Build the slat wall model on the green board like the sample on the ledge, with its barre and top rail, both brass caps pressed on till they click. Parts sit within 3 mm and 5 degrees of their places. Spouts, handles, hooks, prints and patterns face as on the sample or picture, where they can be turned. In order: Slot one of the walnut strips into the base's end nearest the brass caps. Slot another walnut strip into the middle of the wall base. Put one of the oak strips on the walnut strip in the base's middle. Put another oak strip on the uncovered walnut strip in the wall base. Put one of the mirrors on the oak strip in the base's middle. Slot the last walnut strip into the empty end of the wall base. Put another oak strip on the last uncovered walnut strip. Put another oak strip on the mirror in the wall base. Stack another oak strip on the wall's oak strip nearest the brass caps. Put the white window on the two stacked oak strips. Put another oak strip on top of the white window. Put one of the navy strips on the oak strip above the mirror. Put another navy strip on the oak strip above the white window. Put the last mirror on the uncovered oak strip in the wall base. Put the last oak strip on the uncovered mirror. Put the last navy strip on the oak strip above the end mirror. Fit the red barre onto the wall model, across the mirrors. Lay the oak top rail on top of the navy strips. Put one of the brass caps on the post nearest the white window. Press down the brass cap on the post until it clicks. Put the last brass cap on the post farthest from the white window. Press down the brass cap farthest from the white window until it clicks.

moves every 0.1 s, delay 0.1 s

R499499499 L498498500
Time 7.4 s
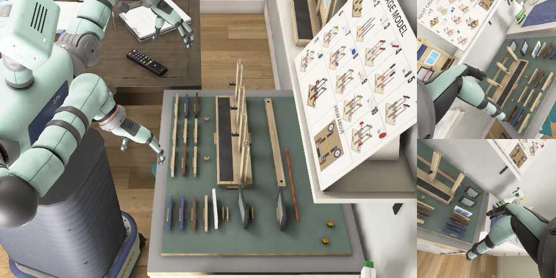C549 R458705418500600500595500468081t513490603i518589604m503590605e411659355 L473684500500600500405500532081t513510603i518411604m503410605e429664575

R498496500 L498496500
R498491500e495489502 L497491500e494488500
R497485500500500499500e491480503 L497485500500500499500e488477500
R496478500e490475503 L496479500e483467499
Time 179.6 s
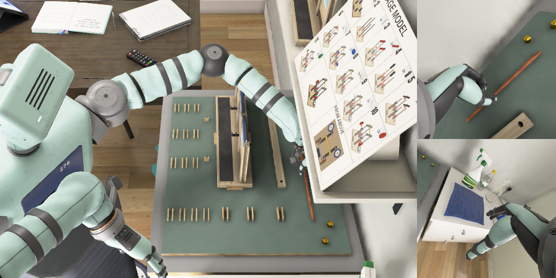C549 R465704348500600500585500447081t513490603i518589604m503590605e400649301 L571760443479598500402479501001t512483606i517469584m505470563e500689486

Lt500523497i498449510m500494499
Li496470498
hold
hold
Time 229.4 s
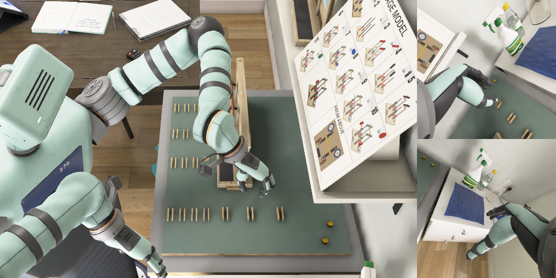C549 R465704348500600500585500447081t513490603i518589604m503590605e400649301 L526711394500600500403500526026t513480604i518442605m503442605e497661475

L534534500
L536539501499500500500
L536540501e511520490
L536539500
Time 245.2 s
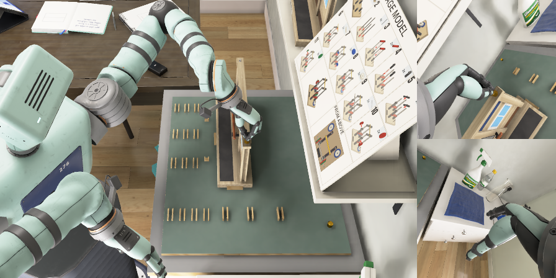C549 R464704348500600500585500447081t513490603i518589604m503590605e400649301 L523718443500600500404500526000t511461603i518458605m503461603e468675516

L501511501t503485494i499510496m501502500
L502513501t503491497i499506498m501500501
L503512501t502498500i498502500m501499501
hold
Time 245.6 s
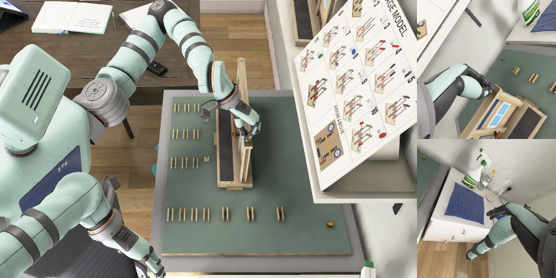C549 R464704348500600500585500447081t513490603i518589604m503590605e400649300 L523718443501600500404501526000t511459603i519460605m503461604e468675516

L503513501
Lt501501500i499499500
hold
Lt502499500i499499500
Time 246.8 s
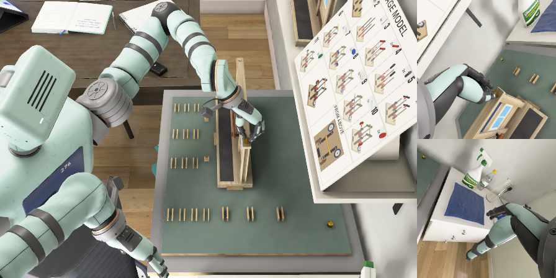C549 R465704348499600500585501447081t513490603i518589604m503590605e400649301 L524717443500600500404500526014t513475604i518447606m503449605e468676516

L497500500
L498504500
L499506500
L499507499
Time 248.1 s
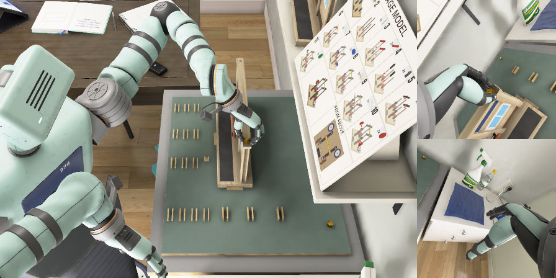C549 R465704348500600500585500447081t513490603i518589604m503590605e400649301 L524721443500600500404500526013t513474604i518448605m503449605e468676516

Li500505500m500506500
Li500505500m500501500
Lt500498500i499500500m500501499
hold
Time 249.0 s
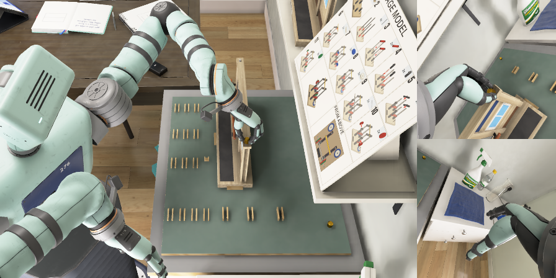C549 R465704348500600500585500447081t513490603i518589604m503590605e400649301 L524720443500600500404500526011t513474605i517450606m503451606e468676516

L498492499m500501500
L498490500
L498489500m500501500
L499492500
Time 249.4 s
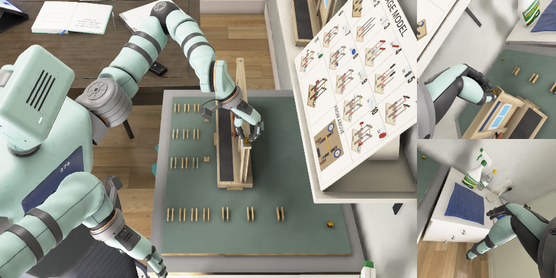C549 R465704348500600500585500447081t513490603i518589604m503590605e400649301 L524717443500600500404500526009t513473605i517451605m503452605e468676516

Lt500495500i500503501m500505500
Lm500505500
Lt500495500i500504500m500505500
L499497498t500502500i500499500m500494500
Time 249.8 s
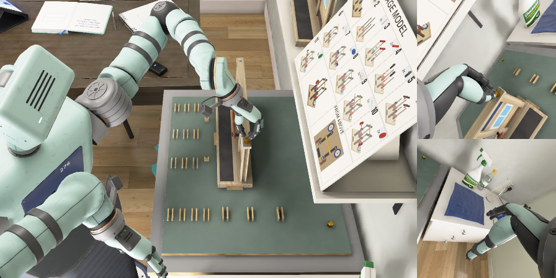C549 R465704348500600500585500447081t513490603i518589604m503590605e400649301 L524716443500600500404500526002t513469605i517453606m503456606e468676516

L504495492t499509500i500490500m500487500
L510495485500501500500t499512500i500487500m500485500
L519505478500504500500
L528518473500505499500t500505500
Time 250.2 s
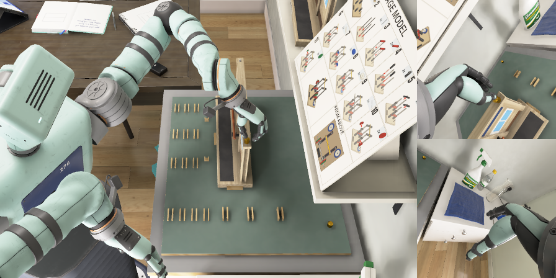C549 R465704348500600500585500447081t513490603i518589604m503590605e400649301 L527715438499600500404499528020t512477605i517445605m503444605e475674511

L532529474500505499500
L532535477500505499500
L532536479500505499500e528502473
L532537480499505499500e527504471
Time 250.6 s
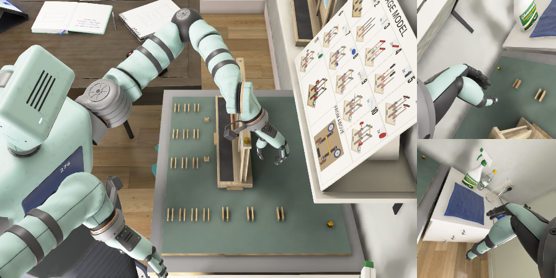C549 R465704348500600500585500447081t513490603i518589604m503590605e400649301 L542729427499600500406499535026t512480605i517441605m503441606e488674500

L532537480499505499500
L532537480500506499500
L535534480500506499500
L537531480500505499500
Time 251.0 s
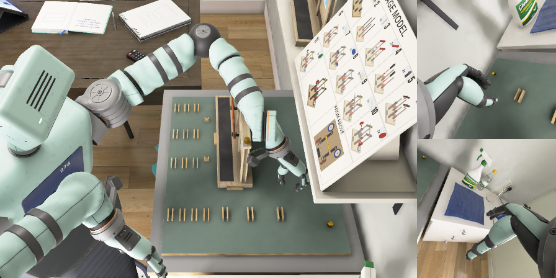C549 R465704348500600500585500447081t513490603i518589604m503590605e400649301 L555743419499600500409499542027t512480605i517441605m503441606e496677490

L541527480500505499500
L543522481499505498500
L540518483499503498500
L534515486
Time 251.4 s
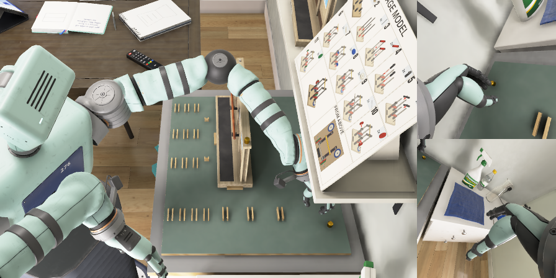C549 R465704348500600500585500447081t513490603i518589604m503590605e400649301 L575757409499600500413499549027t512480605i517441605m503441606e507690469

L520510492500501499500
L507504497
hold
hold
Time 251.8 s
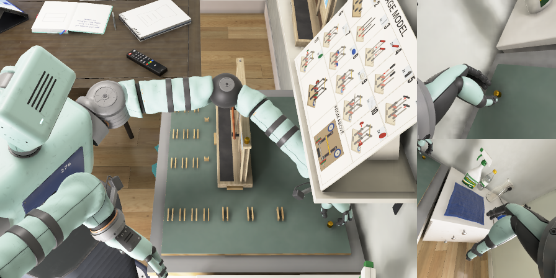C549 R465704348500600500585500447081t513490603i518589604m503590605e400649301 L583762406499600500414499550027t512480605i517441605m503441606e508695463

hold
hold
L498506499t500496500i500503500m500503500
L498513499t500494500i500505500m500506500
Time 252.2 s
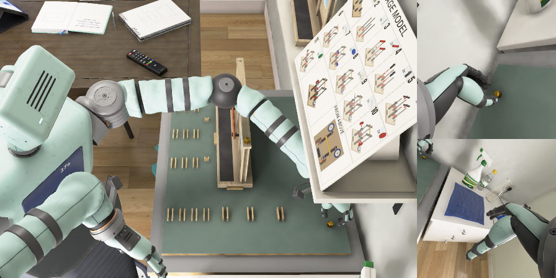C549 R465704348500600500585500447081t513490603i518589604m503590605e400649301 L583762406500600500414500550026t512480605i517441605m503441606e508696463

L498513500t500494500i500505500
L499508500t500495500i500506500m500506500
L498504500500500499500t500495500i500506500m500506500
Lt500495500i500506500m500506500
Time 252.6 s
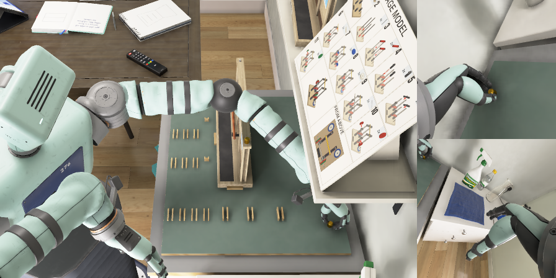C549 R465704348500600500585500447081t513490603i518589604m503590605e400649301 L583768406500600500414500550014t513474605i517447606m503448606e508698462

Lt500495500m500506500
Lt500497499i500503499m500501499
Lt501492497i500504498m500502498
Lt501490496i500505498
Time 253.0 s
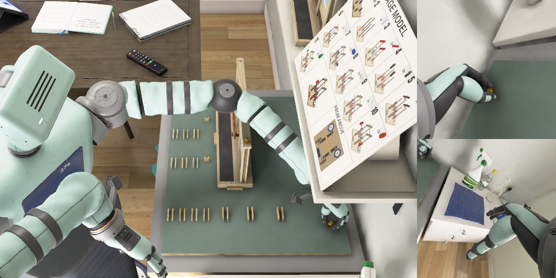C549 R465704348500600500585500447081t513490603i518589604m503590605e400649301 L583768406500600500414500550010t513473605i517450606m503451606e508698462

Lt501489497i500506498m501504499
Lt501491497
hold
Li499507498m500504498
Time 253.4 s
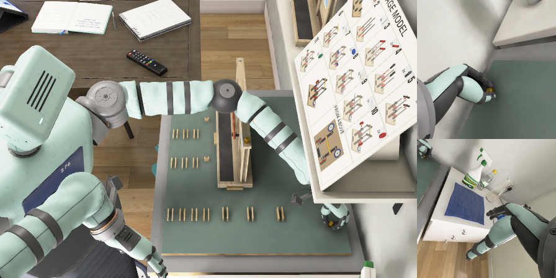C549 R465704348500600500585500447081t513490603i518589604m503590605e400649301 L583768406500600500414500550008t513471604i518450605m504451606e508698462

L498494500
L498490500e500495497
L498484500
L496480502
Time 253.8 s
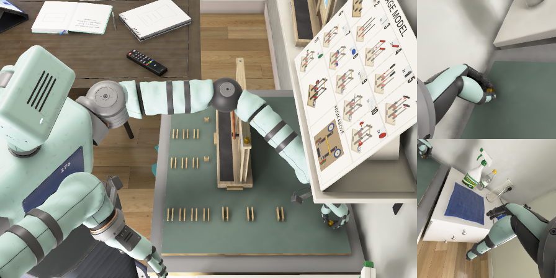C549 R465704348500600500585500447081t513490603i518589604m503590605e400649301 L583765406500600500414500550008t513472604i517451606m503451606e508696462

L487480510
L476482519
L467483528
L462482532
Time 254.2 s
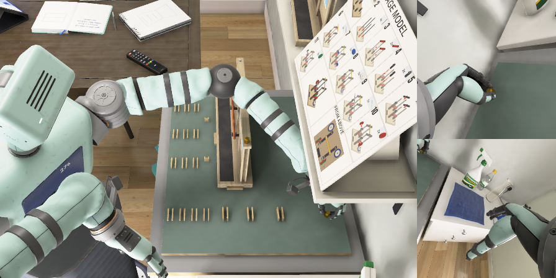C549 R465704348500600500585501447081t513490603i518589604m503590605e400649301 L576758412501600500413501550008t513472604i517451606m503451606e505687476

L461481534
L462479534
L466474534
L471470535500499501500
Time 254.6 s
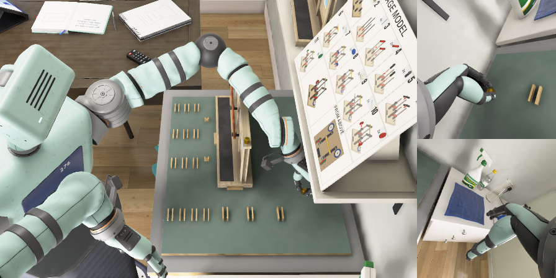C549 R465704348500600500585500447081t513490603i518589604m503590605e400649301 L561750427501600500413501550008t513472604i517451606m503451606e493680495

L477471536501498501500
L482475534501497501500
L488483523
L494491512500499501500
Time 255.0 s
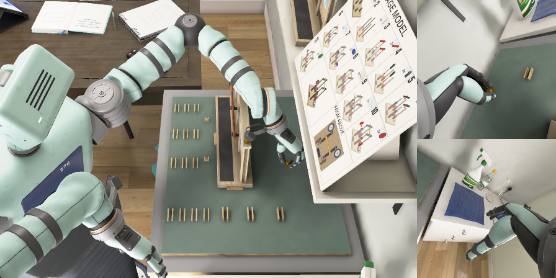C549 R465704348500600500585500447081t513490603i518589604m503590605e400649301 L552739442501600500412501547008t513472604i517451606m503451606e482676507

hold
hold
hold
hold
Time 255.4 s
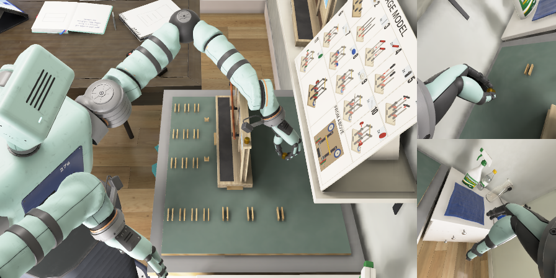C549 R465704348500600500585500447081t513490603i518589604m503590605e400649301 L551738443500600500412500547008t513472604i517451606m503451606e481676507

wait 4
Lt500491498i500506498
Le502504501
hold
Le502507502
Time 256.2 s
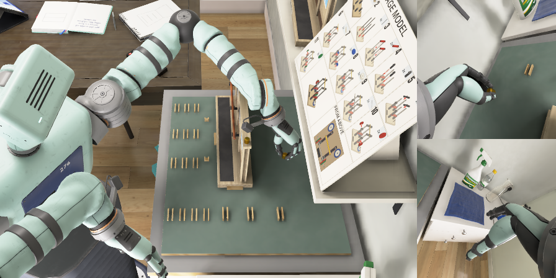C549 R465704348500600500585500447081t513490603i518589604m503590605e400649301 L551738443500600500412500547008t513472605i518451606m503451606e481677508

hold
Le502508501
hold
Le502509501
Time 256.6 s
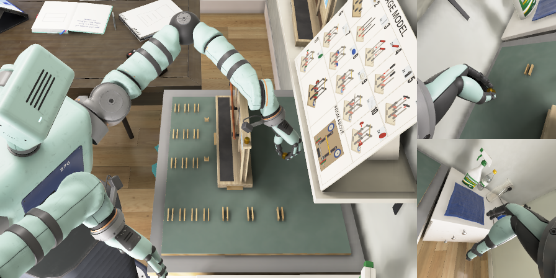C549 R465704348500600500585500447081t513490603i518589604m503590605e400649301 L551738443500600500412500547008t513472605i518451606m503451606e481679508

Le502513502
Le502516503
Le502517503
Le503525504
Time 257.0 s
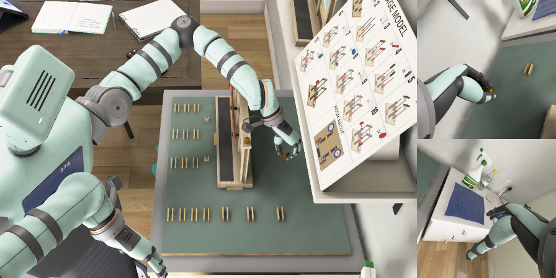C549 R465704348500600500585500447081t513490603i518589604m503590605e400649301 L551738443500600500412500547008t513472605i518451606m503451606e482684509

L498498499e504533503
Le504543502
L499498500e504542500
L499496501e502523499
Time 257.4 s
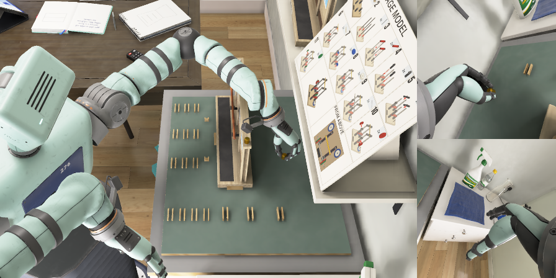C549 R465704348500600500585500447081t513490603i518589604m503590605e400649301 L551738443500600500412500547008t513472605i518451606m503451606e483700511

hold
hold
hold
L492491520500498500500e486488513
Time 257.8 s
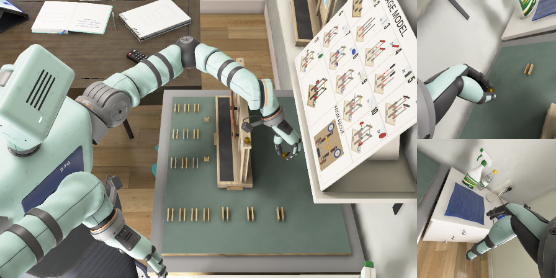C549 R465704348500600500585500447081t513490603i518589604m503590605e400649301 L551738443500600500412500547008t513472605i518451606m503451606e483701511

Re502502500 L484483540500497500500e472490523
L480480546500497500500e470509523
L480480548500496500500
L482481549501495500500
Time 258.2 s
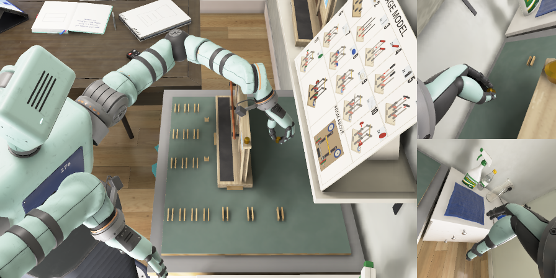C549 R465703348500600500585500447081t513490603i518589604m503590605e400649300 L546731460501600499410501543008t513472605i518451606m503451606e469704521

L483482548501496500500
L483482547501496501500
L483482548501496501500
L484482549501496500500
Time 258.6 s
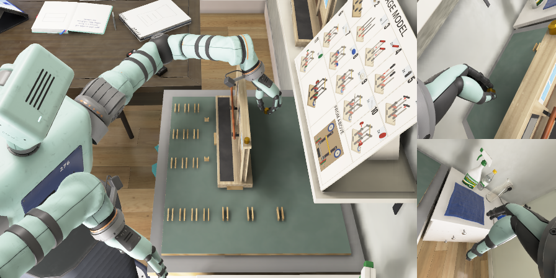C549 R465704348500600500585501447081t513490603i518589604m503590605e400649300 L539724481500600499407501537008t513472605i518451606m503451606e458710526

L484484549501496500500
L483486549501496500500
L482488550500496501500
L481489550500496501500e484505504
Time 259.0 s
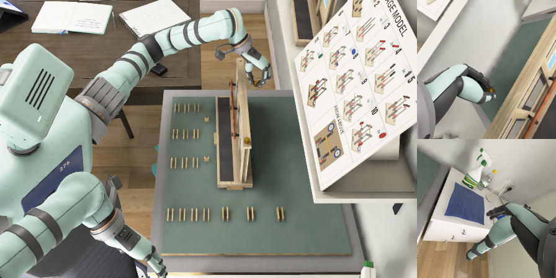C549 R465704348500600500585500447081t513490603i518589604m503590605e400649300 L532718503501600500405501531008t513472605i518451606m503451606e449713529

L480491548501496500500e486505503
L482495543501497500500e488505502
L485498536501498500500
L490501522
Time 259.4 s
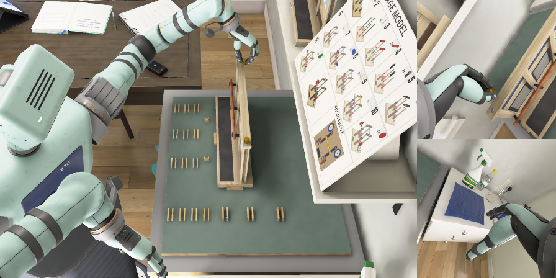C549 R465704348500600500585500447081t513490603i518589604m503590605e400649300 L525716523501600499404501526008t513472605i518451606m503451606e444715530

L495500508
L498499501
hold
hold
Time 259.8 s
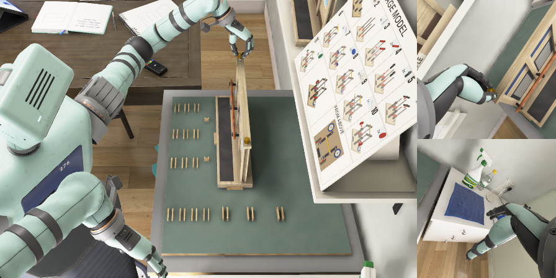C549 R465704348500600500585500447081t513490603i518589604m503590605e400649300 L523716527500600500403500526008t513472605i518451606m503451606e443715530

hold
L499501501
L500504501
L500504501
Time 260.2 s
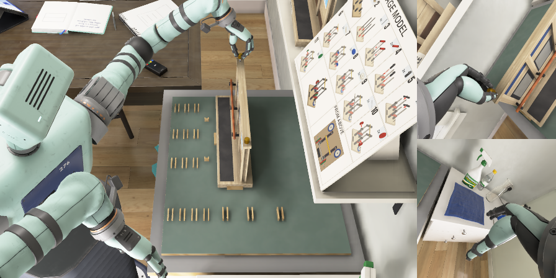C549 R465704348500600500585500447081t513490603i518589604m503590605e400649300 L524718528500600500403500526008t513472605i518451606m503451606e443716530

L499502500
L499501499
hold
L498499500
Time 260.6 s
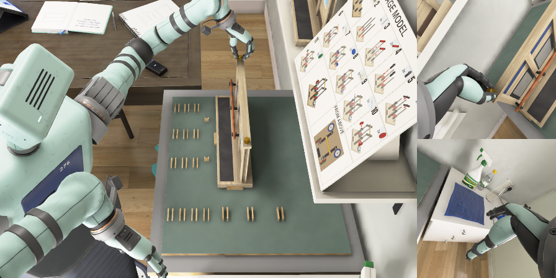C549 R465704348500600500585500447081t513490603i518589604m503590605e400649300 L524719528500600500403500526008t513472605i518451606m503451605e443717530

hold
L498499500
L498499499
L499499499
